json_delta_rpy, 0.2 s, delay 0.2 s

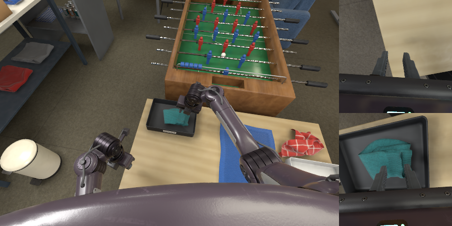R 569 -119 94, 21 12 -97, -32 -93 -18, 34. L 317 168 107, -4 -6 -100, -50 -86 7, 30. Base. Camera 123 -5 815, 52 -4 -85, -7 -100 0

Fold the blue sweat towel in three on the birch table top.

{"right": {"position": {"x": -0.9, "y": -0.1, "z": 0.2}}}
